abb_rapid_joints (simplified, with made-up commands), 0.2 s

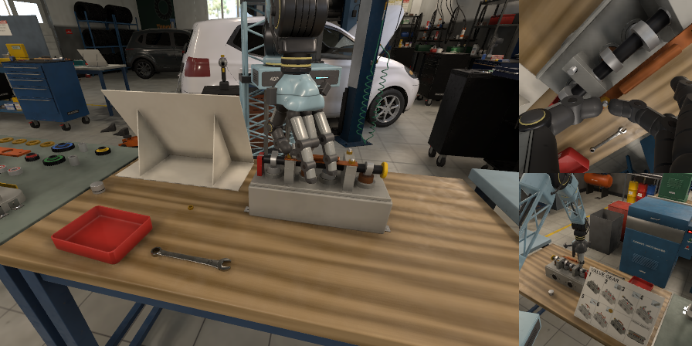R joints 22 38 13 103 -12 39 -25, 714 -145 161, 1 0 -100, 93 38 1, 6, tips 0 -16 157, 30 97 176, 0 13 159, -30 99 175. Torso joints 579. Base. Camera 1221 -312 394, -87 16 -47, 18 98 0
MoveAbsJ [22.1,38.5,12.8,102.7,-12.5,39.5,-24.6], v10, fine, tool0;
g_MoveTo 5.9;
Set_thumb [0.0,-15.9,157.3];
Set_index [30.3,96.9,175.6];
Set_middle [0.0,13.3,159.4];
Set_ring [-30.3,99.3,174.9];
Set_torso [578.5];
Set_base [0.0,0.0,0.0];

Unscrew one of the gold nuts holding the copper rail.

MoveAbsJ [25.6,38.9,17.2,102.8,-16.5,40.1,-35.5], v100, fine, tool0;
g_MoveTo 0.0;
Set_thumb [0.0,-10.9,155.3];
Set_index [30.3,95.1,176.1];
Set_middle [0.0,5.2,155.4];
Set_ring [-30.3,99.1,175.1];
Set_torso [577.5];
Set_base [0.2,0.0,0.0];
